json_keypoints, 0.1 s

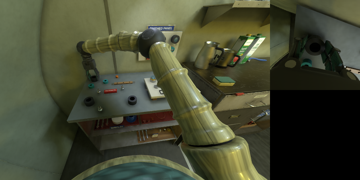R 824 241 28, 0 0 -100, 1 -100 0, 54. Base. Head -8 40. Camera 134 -12 436, 76 -11 -64, -14 -99 0
{"arm": {"points": [824.0, 241.0, 148.3, 823.3, 278.2, 28.4, 823.8, 203.8, 28.3]}, "base": [0.0, 0.0, 0.000], "head": [-0.138, 0.700]}

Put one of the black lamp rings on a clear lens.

{"arm": {"points": [819.8, 239.6, 167.6, 819.4, 274.7, 47.6, 819.8, 204.7, 47.6]}}
